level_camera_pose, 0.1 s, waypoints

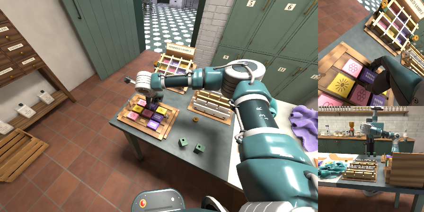R -41 517 423, -9 98 -19, 45 21 87, 37, tips 15 21 124, 23 73 126, 6 73 125, -10 42 57, -21 39 55. Base. Camera 556, 0 78 63, 100 0 0
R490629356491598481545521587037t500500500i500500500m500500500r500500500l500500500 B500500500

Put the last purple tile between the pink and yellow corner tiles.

R490629356491598482545521587025t500504499i500498500m500497499r501500500l501500500
